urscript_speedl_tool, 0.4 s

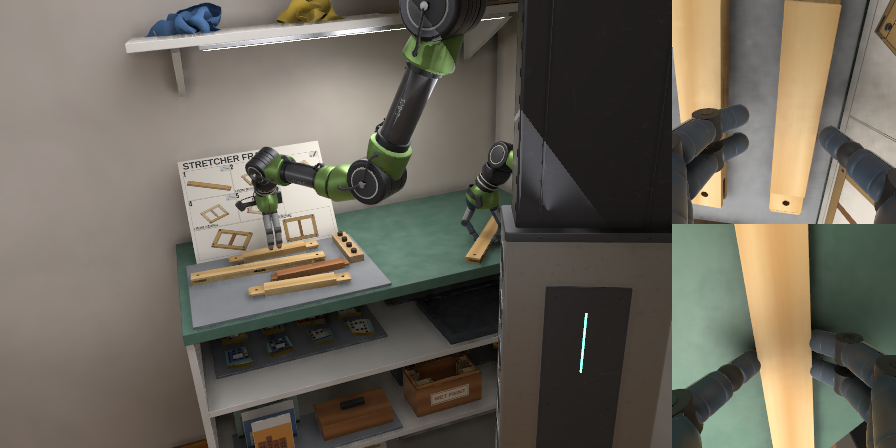R 358 643 1401, 7 100 -4, 88 -8 -46, 32, tips 0 -24 144, 12 25 146, -12 25 146. L -229 605 1408, 2 100 -7, -27 7 96, 51, tips 0 35 145, 12 -34 146, -12 -33 146. Base. Camera 662, -3 38 93, 100 9 0

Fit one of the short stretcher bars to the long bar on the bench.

speedl(in_tool([0.000, 0.000, 0.000, 0.00, 0.00, 0.00]), a=5) # right
rq_move(220) # right
set_thumb([0.000, 0.000, 0.000]) # right
set_index([0.000, 0.000, 0.000]) # right
set_middle([0.000, 0.000, 0.000]) # right
speedl(in_tool([0.001, 0.004, 0.003, 0.00, 0.00, 0.00]), a=5) # left
rq_move(148) # left
set_thumb([0.000, 0.000, 0.000]) # left
set_index([0.000, 0.000, 0.000]) # left
set_middle([0.000, 0.000, 0.000]) # left
set_base([0.000, 0.000, 0.000])
